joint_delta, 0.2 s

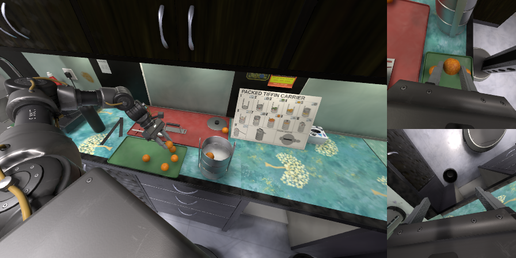R joints -4 132 -6 119 -58 31 128, 356 -523 327, 0 0 -100, 0 100 0, 110. L joints 95 79 -115 107 -44 26 -135, 429 398 125, 12 -62 -77, -97 -22 3, 39. Torso joints 798. Base. Head 33 44. Camera 120 45 658, 60 39 -70, 54 -84 0

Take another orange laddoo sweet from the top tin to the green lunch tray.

R498500500499500500499500 L401556473457657545484494 B500500500
